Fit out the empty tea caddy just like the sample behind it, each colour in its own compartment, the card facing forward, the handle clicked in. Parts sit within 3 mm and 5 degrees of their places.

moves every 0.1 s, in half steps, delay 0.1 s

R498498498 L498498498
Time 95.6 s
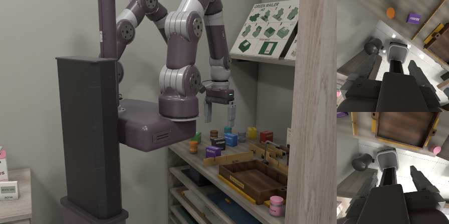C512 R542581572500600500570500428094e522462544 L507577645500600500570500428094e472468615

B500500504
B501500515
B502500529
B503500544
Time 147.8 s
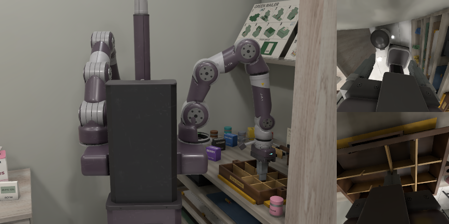C512 R585638575500600499534499406003e566514577 L432615671500600499600500501094e428507625

R498500500
hold
hold
R498498498500500500511
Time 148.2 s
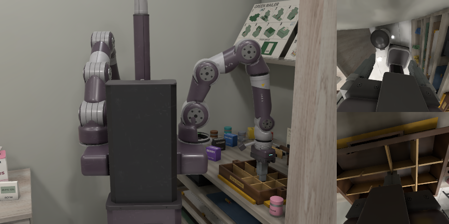C512 R585639575500600499534499406003e566514577 L432615671500600499600500501094e428507625

hold
hold
hold
hold
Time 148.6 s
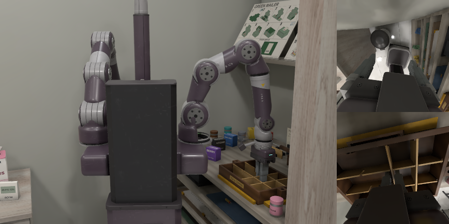C512 R585639575500600499534499406014e566514577 L432615671500600499600500501094e428507625

hold
hold
R498482500
R498462502
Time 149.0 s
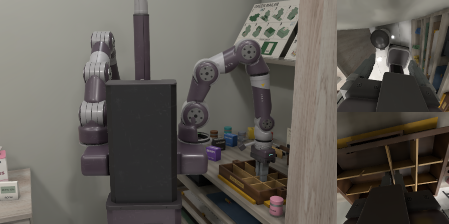C512 R585639575500600499534499406014e565513577 L432615671500600499600500501094e428507625

R498448518502508500500
R494446543504516500500
R491462577504530502500
R487482604506542503516
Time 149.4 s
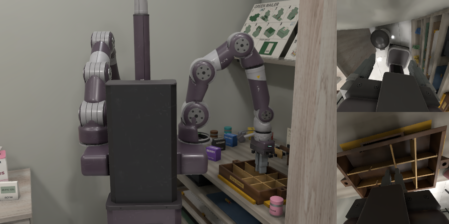C512 R585630579500600500529500404014e558508580 L432615671500600499600500501094e428507625

R487496622508548505500
R487500626508550505500
R485500628508550505500
R487498628508550505500
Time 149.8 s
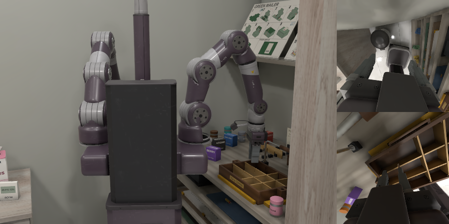C512 R583628603498600504497504400030e556507592 L432615671500600499600500501094e428507625

R493498625509550507500
R504498620511550507500
R534500609509552507500
R563500597509552509500
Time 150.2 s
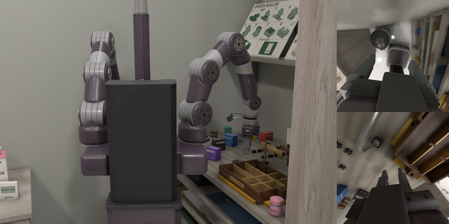C512 R582628629496599509463507408030e556509605 L431615671500600499600500501094e428507625

R584500589509550509500
R595500582509550509500
R599500582507550509500
R599500582507550509500
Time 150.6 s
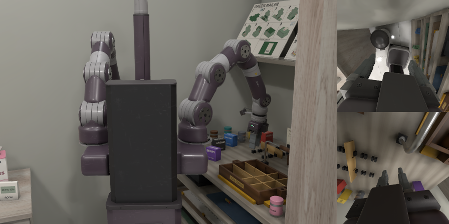C512 R597628648494599516432507427030e565517613 L432615671500600499600500501094e428507625

R597500580507550511500
R593500574505546512500
R575500558505538508500
R552500540504526504500
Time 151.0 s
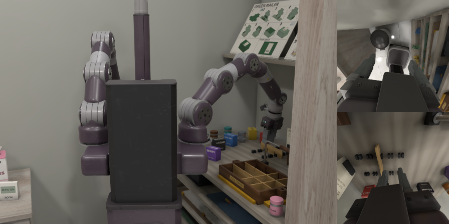C512 R619628666491597521410501457030e578535621 L432615671500600499600500501094e428507625

R526498520504514502500
hold
hold
hold
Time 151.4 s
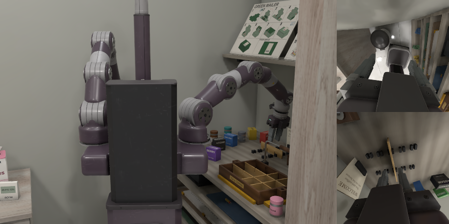C512 R624628670491597524406500465030e579538621 L432615671500600499600500501094e428507625

R496512500
R494528503
R494544503
R494552501
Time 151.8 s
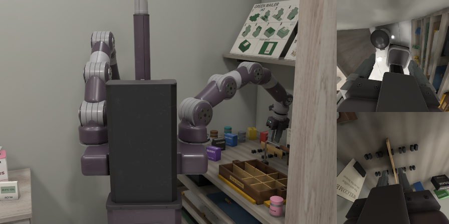C512 R623631670491597524406500465030e580540622 L432615671500600499600500501094e428507625

R494544499
R498524498
R498508498
hold
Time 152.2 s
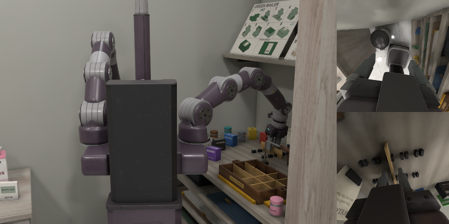C512 R623640671491597524406500465030e581545623 L432615671500600499600500501094e428507625

hold
R500496498500500500470
hold
hold
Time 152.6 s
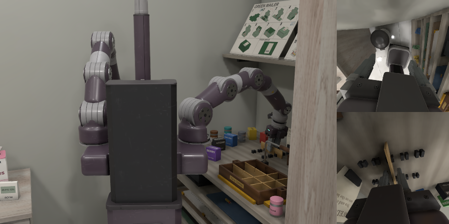C512 R623640671491597524406500465009e581545623 L432615671500600499600500501094e428507625

hold
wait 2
R498488498
R498472498
R498444498
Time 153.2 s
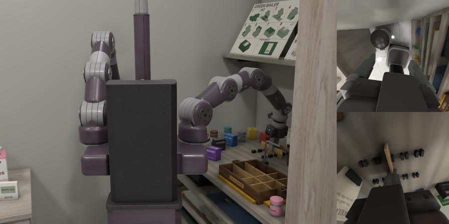C512 R623639671491597524406500465003e581545623 L432615671500600499600500501094e428507625

R492422495500498498500
R468422481500486498500
R441438467498472496500
R411464452496458496500
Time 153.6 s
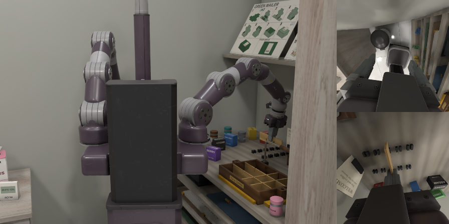C512 R617624668491597523410502457003e575530620 L432615671500600499600500501094e428507625

R388482437494448497500
R378492432494442499500
R377494430494440499500
R381496428494440501500
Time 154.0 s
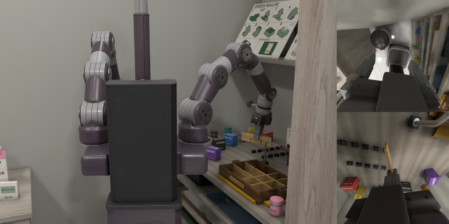C512 R597622657488598517429503430003e566519616 L431615671500600499600500501094e428507625

R391496421494440501500
R421494404494440503500
R454494386496440504500
R481494373497440506500
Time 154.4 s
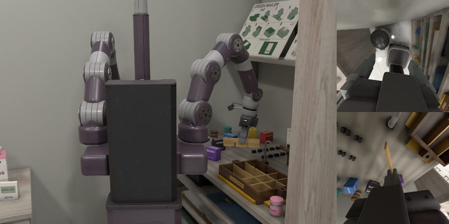C512 R579621640483598507464501407003e556510610 L431616671500600499600500501094e428507625

R494494364497440506500
R500494361499440506500
R500496363499442506500
R501506373499446508500
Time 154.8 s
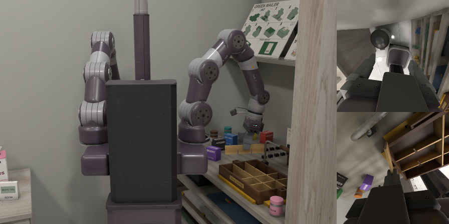C512 R578620609478598499511501401003e555505595 L432615671500600499600500501094e428507625

R501516392497454508500
R500526428496468504500
R499528464498484502500
R499520488
